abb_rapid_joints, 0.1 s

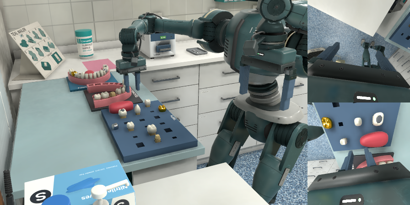R joints 97 56 -95 107 -86 90 -35, 445 -258 106, 0 0 -100, 100 -8 0, 33. L joints 120 67 -95 108 -71 108 -137, 391 329 251, 0 0 -100, 0 -100 0, 110. Torso joints 417. Base. Camera 953 765 530, -47 -79 -40, -85 52 -3
T_ROB_R: MoveAbsJ [97.0,56.2,-94.8,106.5,-85.9,90.1,-35.3], vmax, fine, tool0;
T_ROB_R: g_MoveTo 33.3;
T_ROB_L: MoveAbsJ [120.4,67.3,-95.1,107.6,-71.4,108.0,-137.2], vmax, fine, tool0;
T_ROB_L: g_MoveTo 110.0;
Set_torso [417.0];
Set_base [0.0,0.0,0.0];

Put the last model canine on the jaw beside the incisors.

T_ROB_R: MoveAbsJ [95.9,48.1,-94.2,103.5,-86.0,89.5,-25.3], vmax, fine, tool0;
